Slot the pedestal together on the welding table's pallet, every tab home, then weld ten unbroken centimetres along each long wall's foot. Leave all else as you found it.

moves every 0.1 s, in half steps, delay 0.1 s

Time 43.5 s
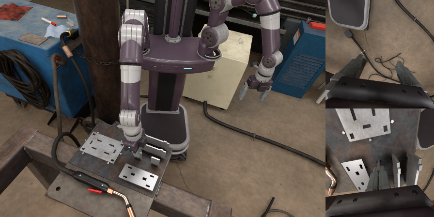C547 R488705368511599496536500593005e480597418 L624679437500600500600500501094e595566467

hold
hold
R500480502
R498462502498502500500
R494452502498506500500
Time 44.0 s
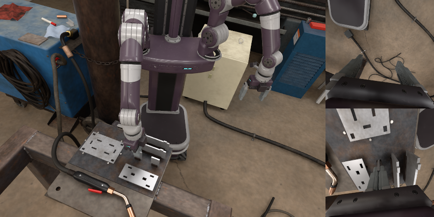C547 R488702368511599496536500593005e480596419 L624679436500600501600500501094e595566467

R486458506500510500500
R474476511502520500500
R463494515502530500500
R457502518500536500500
R455502518500538500500
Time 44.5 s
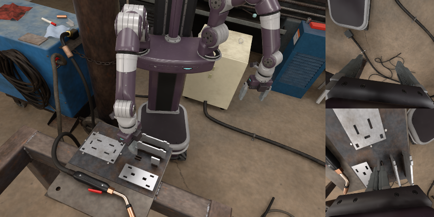C547 R482696370510599494552500585005e478589422 L624679437500600501600500501094e595566467

R455500520500538500500
R455500520500538500500
R455502518500538500500
R455502518500536500500
R453502520500536500500
